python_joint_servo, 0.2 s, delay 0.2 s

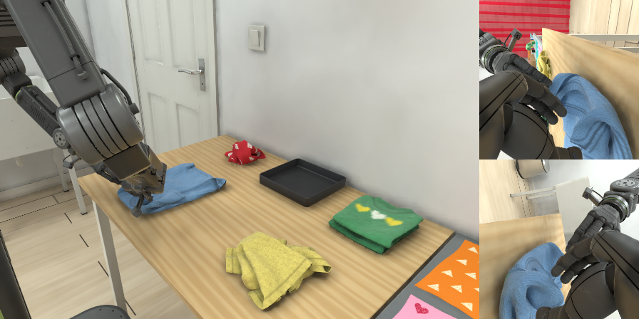R joints 5 43 -66 88 124 -22 -155, 274 -81 824, 47 37 -80, -39 90 19, 35, tips 12 15 104, 18 63 106, 3 63 105, -10 63 102, -23 65 92. L joints 1 40 -71 90 24 8 -61, 267 57 825, 67 -26 -70, 25 96 -12, 34, tips 12 -16 104, 17 -63 105, 3 -63 105, -10 -64 103, -24 -65 92. Torso joints 936. Base. Camera -44 -885 1311, 58 70 -42, 77 -64 -1
right.servo_j([0.090, 0.742, -1.158, 1.528, 2.172, -0.383, -2.705])
right.gripper.move(0.035)
right.move_thumb(0.012, 0.015, 0.104)
right.move_index(0.018, 0.063, 0.106)
right.move_middle(0.003, 0.063, 0.105)
right.move_ring(-0.010, 0.063, 0.102)
right.move_little(-0.023, 0.065, 0.092)
left.servo_j([0.020, 0.700, -1.245, 1.569, 0.420, 0.148, -1.064])
left.gripper.move(0.034)
left.move_thumb(0.012, -0.016, 0.104)
left.move_index(0.017, -0.063, 0.105)
left.move_middle(0.003, -0.063, 0.105)
left.move_ring(-0.010, -0.064, 0.103)
left.move_little(-0.024, -0.065, 0.092)
torso.move(0.936)
base.move(0.000, 0.000, 0.000)

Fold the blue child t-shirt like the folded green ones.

right.servo_j([0.298, 0.831, -1.385, 1.640, 2.044, -0.283, -2.340])
right.move_index(0.018, 0.062, 0.106)
right.move_ring(-0.010, 0.064, 0.102)
right.move_little(-0.023, 0.064, 0.092)
left.servo_j([0.090, 0.834, -1.284, 1.737, 0.505, 0.006, -0.960])
